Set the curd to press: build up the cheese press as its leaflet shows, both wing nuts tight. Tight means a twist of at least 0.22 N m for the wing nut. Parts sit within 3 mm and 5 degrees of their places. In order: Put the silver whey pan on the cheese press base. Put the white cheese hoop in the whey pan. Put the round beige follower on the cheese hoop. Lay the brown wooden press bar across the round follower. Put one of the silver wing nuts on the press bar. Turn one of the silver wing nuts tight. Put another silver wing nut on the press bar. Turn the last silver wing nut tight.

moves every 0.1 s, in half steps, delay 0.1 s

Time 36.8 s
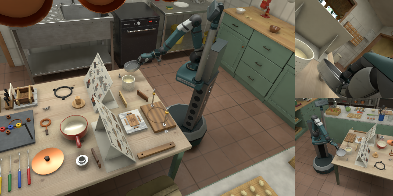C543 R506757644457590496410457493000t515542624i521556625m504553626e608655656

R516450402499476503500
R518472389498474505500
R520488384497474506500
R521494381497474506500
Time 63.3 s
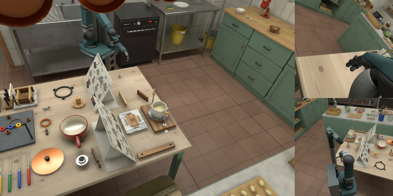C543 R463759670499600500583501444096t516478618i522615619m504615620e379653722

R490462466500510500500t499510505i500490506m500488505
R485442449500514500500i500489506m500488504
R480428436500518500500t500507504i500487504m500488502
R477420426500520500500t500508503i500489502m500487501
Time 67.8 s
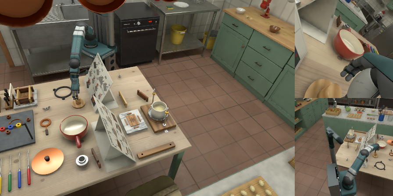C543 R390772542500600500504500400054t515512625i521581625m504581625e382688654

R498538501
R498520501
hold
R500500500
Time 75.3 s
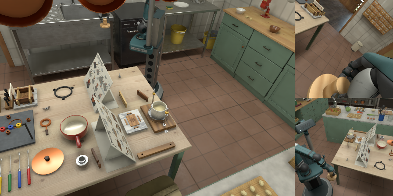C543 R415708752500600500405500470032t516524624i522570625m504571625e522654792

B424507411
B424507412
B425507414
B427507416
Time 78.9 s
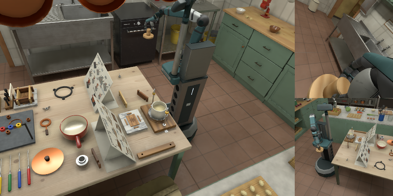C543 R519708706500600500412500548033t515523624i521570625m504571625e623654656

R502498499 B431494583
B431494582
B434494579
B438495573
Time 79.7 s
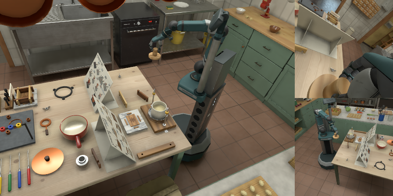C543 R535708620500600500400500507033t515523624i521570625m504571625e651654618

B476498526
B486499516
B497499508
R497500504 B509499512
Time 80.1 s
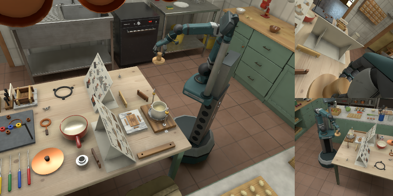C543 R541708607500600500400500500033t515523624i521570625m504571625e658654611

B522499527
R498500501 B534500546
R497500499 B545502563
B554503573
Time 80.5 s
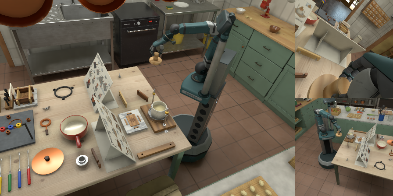C543 R533708605500600500400500493033t515523624i521570625m504571625e652654616

R497500499 B560504578
R497500499 B563504581
B564505582
B561505579
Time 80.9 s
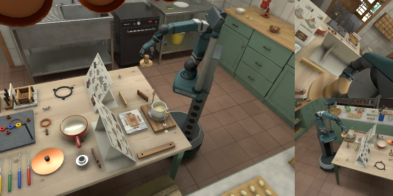C543 R514708592500600500404500472033t515523624i521570625m504571625e629654627

B556504572
B548504560
Rt501519495 B538503548
B526502532
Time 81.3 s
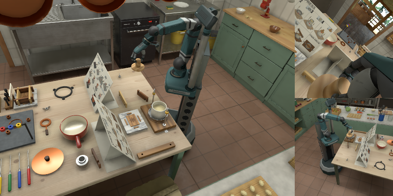C543 R500708577500600500411500454033t515523624i521570625m504571625e605654634

R503498501 B513501514
R502498503
hold
hold
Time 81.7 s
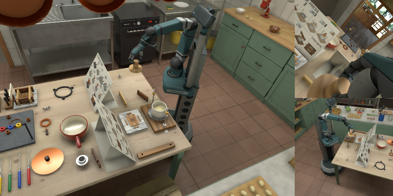C543 R497708574500600500413500451033t515523624i521570625m504571625e598654635

hold
hold
hold
R506502478500494500500 B500500500
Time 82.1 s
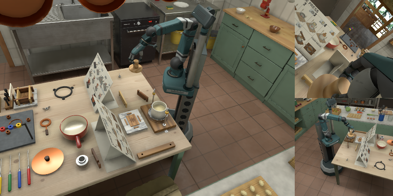C543 R497708574500600500413500451033t515523624i521570625m504571625e598654635

R512506452500486500500
R521510422500478500500
R528512402500474500500
R535516394500472500500
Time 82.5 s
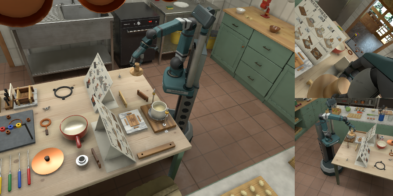C543 R500709564500600501419500442033t515523624i521570625m504571625e595654634

R540520391499472498500
R548526393499474498500
R557534397497474499500
R565544407497474499500
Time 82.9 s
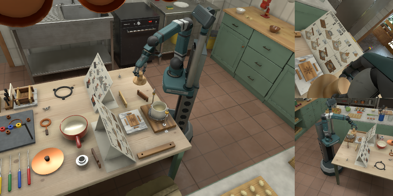C543 R507714543501600501431501427033t515523624i521570625m504571625e586653630

R572550416499474498500
R579558429499476498500
R584562437499476498500
R588566449497476499500
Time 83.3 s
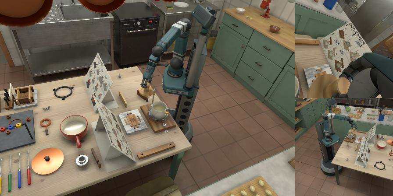C543 R521725527500600501445501416033t515523624i521570625m504571625e582653625

R590568459499478498500
R590566473499480498500
R585562485499482498500
R567548493499486498500
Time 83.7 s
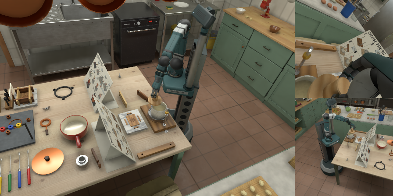C543 R538738520500600501458501409033t515523624i521570625m504571625e581653622

R546532497500490500500
R525516500
hold
R504500500
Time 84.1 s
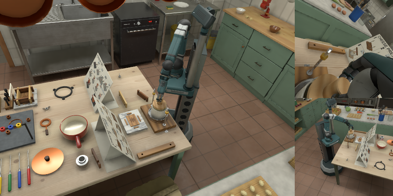C543 R545744520500600501464501407033t515523624i521570625m504571625e581653621

hold
hold
R500498500500500500500
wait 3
R500502500
R500506500
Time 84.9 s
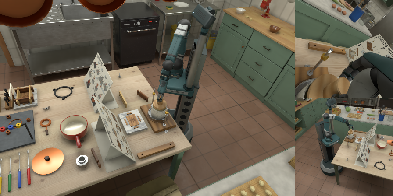C543 R546744519501600501464501407033t515523624i521570625m504571625e581653621

R501510502t501519496i500487497m500493498
R500510504498500501500
R499510503
R498510501
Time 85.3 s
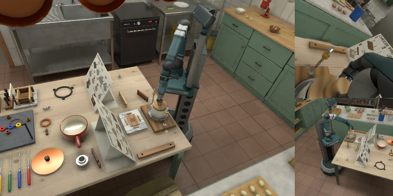C543 R546746520500600501464501407033t515523624i521570625m504571625e581653621

R500512500
R501512502
R501512502
R500512500
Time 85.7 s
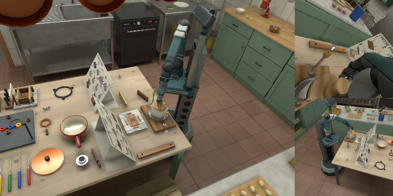C543 R546748520500600500464500407032t514523624i521569625m504570625e580653620

R499510498
R500510500
R500512500
R501512502
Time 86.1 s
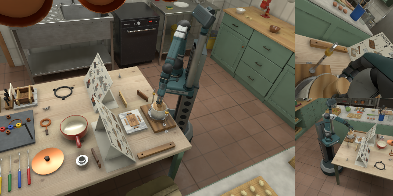C543 R546751520500600500464501407033t514523624i521569625m504570625e580653619

R501512502
R500510500
R500510500
R500512500
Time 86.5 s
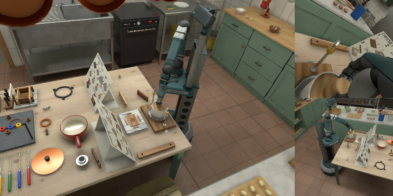C543 R546754520500600500464500407033t514523624i521569625m504570625e579653617

R501512502
R500510500
hold
hold
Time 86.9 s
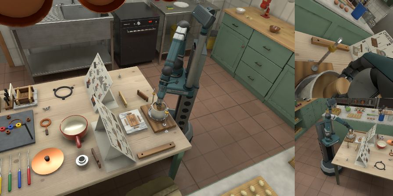C543 R546756520500600500464501407033t514523624i521569625m504570625e579653616

Ri500488497m500494499
R498500501t501509498i500494498m500497499
Rt500499500i499500500m500500499
Rt500498500i499502500m500502500
Rt500496500i500504500m500504500
Rt500494500i500507500m500507500
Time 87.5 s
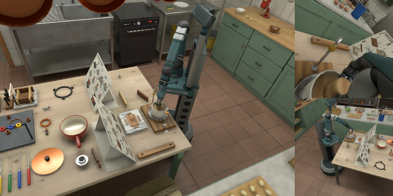C543 R546756520500600501464501407037t514520624i521571625m503572625e579653616

Rm501505500
Rt501498500
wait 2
R500498500
R502480499
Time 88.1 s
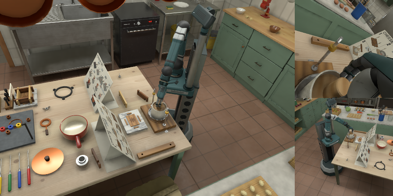C543 R546756520500600500464500407047t515516624i521577625m504578625e579653616

R502462499t500496500i500504500m500504500
R502458495
R500468488t500497500
R498472464501496502500
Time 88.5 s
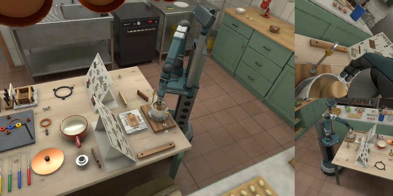C543 R546750519500600500464500407052t515513624i521580625m504580625e580653619

R497474442502490503500
R498476419500482509500
R497480403501474513500
R495492395500472516500
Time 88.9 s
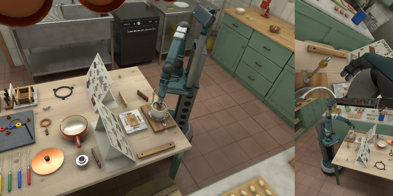C543 R545745509497600501471500404054t515513624i521581625m504581625e578654612

R489508394500474516500
R487524395500476516500
R487534398500478516500
R488542399499478514500
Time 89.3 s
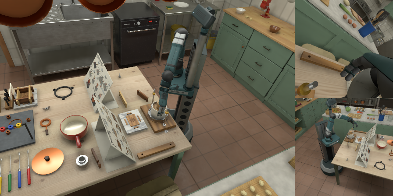C543 R543746487486599501489499401054t515513624i521581625m504581625e573660594

R489546403499480514500
R495550404499478514500
R500554406498476517500
R509560408497476515500
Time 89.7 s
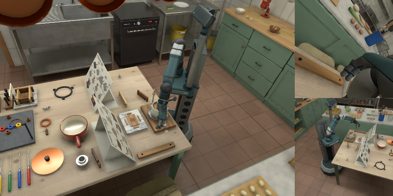C543 R540755467476597499504500400054t515513624i521581625m504581625e569671576

R512564415497478515500
R513570429499484510500
R510572444
R507560467498498501500
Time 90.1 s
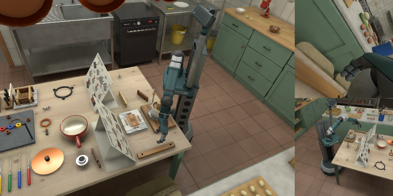C543 R541767450467594495519501402054t515513624i521581625m504581625e568686561

R506542485
R503520496
hold
hold
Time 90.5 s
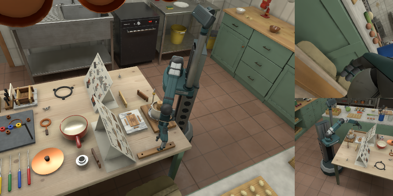C543 R542777445467594494520501402054t515512624i521581625m504581625e567693556

hold
R501518502
R501538502
R500556500
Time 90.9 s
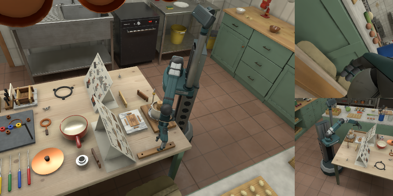C543 R542778445467594494520500402054t515513624i521581625m504581625e567693556

R501558502
R501550502
R501536502
R500518500
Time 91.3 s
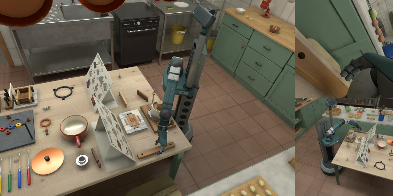C543 R542789445467594494520501402054t515512624i521581625m504581625e567698553

hold
hold
Rt500507500i500494500m500495500
Rt500513500i500488500m500489500
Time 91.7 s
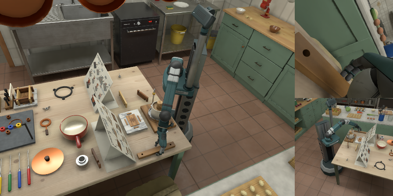C543 R542791445467594494520500402054t515513624i521581625m504581625e567699552

Ri500488500m500489500
Rt500511500i500489500m500489500
Rt500501499i500501500m500501500
Rt501510497i500497499m500499499
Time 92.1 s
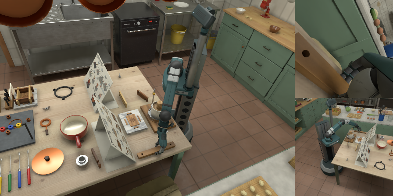C543 R542791445467594494520500402034t515522625i521569626m504572626e567699552

Rt502518495i499492498m500496498
Rt502519495i499490497m500494498
Rt502519495i499487496m500490497
Ri500487497
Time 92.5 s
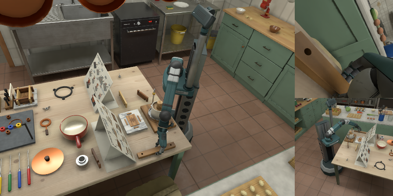C543 R543791445467594494520500402033t515524624i521570625m504574625e567699552

Rm500491498
hold
hold
R499476503
R498450505
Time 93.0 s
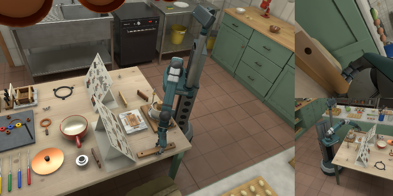C543 R542791445467594494520500402032t516524624i521569625m504572625e567699552

R497420511
R495402519500502500500
R488392527501506497500
R484392537500510496500
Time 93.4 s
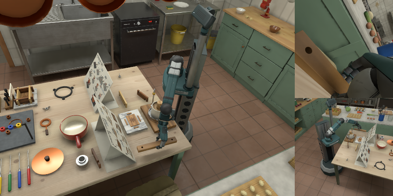C543 R542775448467594494519500402032t516524624i521569625m504572625e567691557

R481398547501514493500
R474404556501518490500t500519495
R467412564503520489500
R462418571503520489500
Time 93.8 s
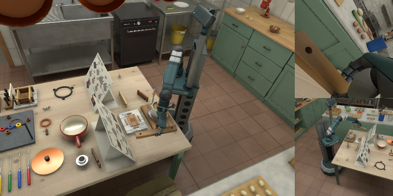C543 R538754458472596497509499400032t516524624i521569625m504572625e568678568

R458424576502520492500
R455430580502522492500
R452434582502522492500
R450436583502522492500
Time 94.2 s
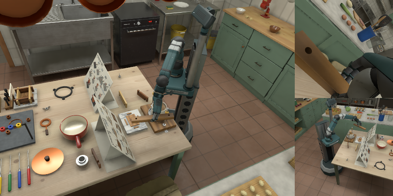C543 R530740473478598501494500400032t516524624i521569625m504572625e567667581

R449440585501522493500
R446442587501524493500
R444444588502524495500
R444446588502524495500t499519495
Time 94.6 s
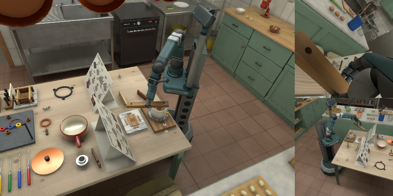C543 R520728490484599504478501402032t516524624i521569625m504572625e568660595

R442450589501526493500
R440452590501528493500
R437456592500530491500
R434462592500532491500
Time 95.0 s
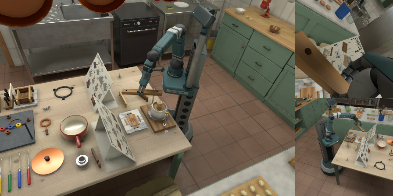C543 R510718508489599506461502408032t515524624i521569625m504572625e570656606

R433474590499536489500
R430486585499536489500
R431498577500534491500
R436506570499530494500
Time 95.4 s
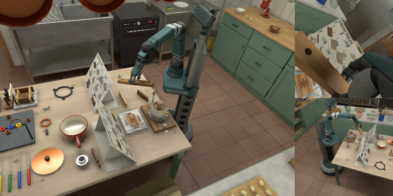C543 R497713525498600507440504420032t515524624i521569625m504572625e571654613

R449510556500522496500
R462508539501512497500
R478504522500506500500
hold
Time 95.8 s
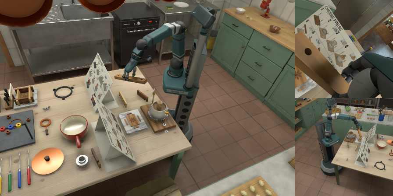C543 R489715535502600506430506429032t515524624i521569625m504572625e570654615

R497498504501500502500
hold
R498500501
hold
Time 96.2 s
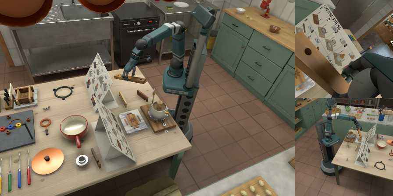C543 R488715535502600506430506429032t515524624i521569625m504572625e570654615

hold
B499500498
R501498502500500500500 B496500492
B492500481
B487500470
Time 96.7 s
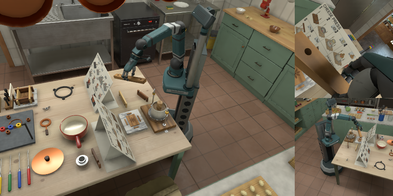C543 R488715536502600506429506430032t515524624i521569625m504572625e570654615

B483501461
R498500501 B479501452
B475501444
B471502437
